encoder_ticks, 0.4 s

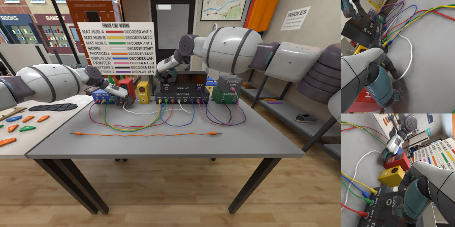R joints 139 27 -93 75 101 -45 -43, 963 27 183, 52 -2 -86, 15 99 7, 6, tips 24 39 133, 27 77 135, 9 54 93. L joints 132 46 -102 65 131 -57 -82, 948 311 20, 30 0 -95, -13 99 -4, 0, tips 24 -43 133, 27 -72 136, 9 -54 92. Torso joints 279. Base. Head 0 33. Camera 267 0 398, 84 0 -55, 0 -100 0
3628,2351,985,2904,3196,1537,1563,6,24,39,133,27,77,135,9,54,93,3555,2569,888,2783,3537,1401,1120,0,24,-43,133,27,-72,136,9,-54,92,279,0,0,2048,2048,2424

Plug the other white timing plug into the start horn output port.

3628,2350,985,2903,3196,1537,1562,6,24,39,133,26,78,135,9,54,92,3554,2565,892,2772,3538,1395,1116,0,24,-47,132,27,-67,136,9,-55,92,279,0,0,2048,2048,2424
